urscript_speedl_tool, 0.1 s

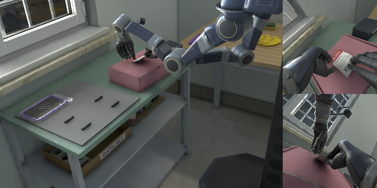R -14 612 1433, -64 57 51, -41 -82 40, 0, tips 15 38 124, 21 49 125, 4 51 124, -13 46 122, -28 49 110. L -91 622 1442, 27 96 2, 41 -9 -91, 21, tips 15 -29 125, 21 -64 125, 4 -65 126, -12 -65 121, -28 -67 109. Base. Camera 747, -4 51 86, 100 7 0

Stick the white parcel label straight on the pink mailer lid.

speedl(in_tool([0.002, -0.071, 0.019, -0.07, -0.05, -0.11]), a=5) # right
rq_move(255) # right
set_thumb([0.000, 0.000, 0.000]) # right
set_index([0.000, 0.000, 0.000]) # right
set_middle([0.000, 0.000, 0.000]) # right
set_ring([0.000, 0.000, 0.000]) # right
set_little([0.000, 0.000, 0.000]) # right
speedl(in_tool([0.081, -0.044, 0.055, 0.00, 0.00, 0.00]), a=5) # left
rq_move(200) # left
set_thumb([0.000, 0.000, 0.000]) # left
set_index([0.000, 0.000, 0.000]) # left
set_middle([0.000, 0.000, 0.000]) # left
set_ring([0.000, 0.000, 0.000]) # left
set_little([0.000, 0.000, 0.000]) # left
set_base([0.000, 0.000, 0.00])
